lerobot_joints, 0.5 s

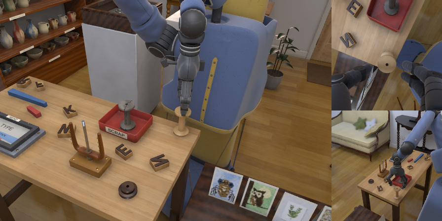R joints 145 18 -97 132 -57 43 7, 401 64 140, 1 0 -100, -88 -47 -1, 74, tips 0 -49 176, 15 48 178, -15 47 178. Torso joints 407. Base. Camera 1063 384 646, -69 -41 -60, -54 84 4
{"j1.pos": 144.9, "j2.pos": 17.7, "j3.pos": -97.4, "j4.pos": 132.4, "j5.pos": -57.1, "j6.pos": 43.3, "j7.pos": 6.5, "grip.pos": 48, "thumb_x.pos": 0.0, "thumb_y.pos": -49.0, "thumb_z.pos": 176.4, "index_x.pos": 15.2, "index_y.pos": 47.5, "index_z.pos": 178.2, "middle_x.pos": -15.2, "middle_y.pos": 47.0, "middle_z.pos": 178.1, "t1.pos": 406.7, "forward.pos": 0.0, "left.pos": 0.0, "turn_left.pos": 0.0}

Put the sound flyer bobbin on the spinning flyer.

{"j1.pos": 143.7, "j2.pos": 17.4, "j3.pos": -97.8, "j4.pos": 133.0, "j5.pos": -56.8, "j6.pos": 41.9, "j7.pos": 7.0, "grip.pos": 42, "thumb_x.pos": 0.0, "thumb_y.pos": -44.5, "thumb_z.pos": 176.4, "index_x.pos": 15.2, "index_y.pos": 43.0, "index_z.pos": 178.2, "middle_x.pos": -15.2, "middle_y.pos": 42.5, "middle_z.pos": 178.1, "t1.pos": 406.6, "forward.pos": 0.0, "left.pos": 0.0, "turn_left.pos": 0.0}
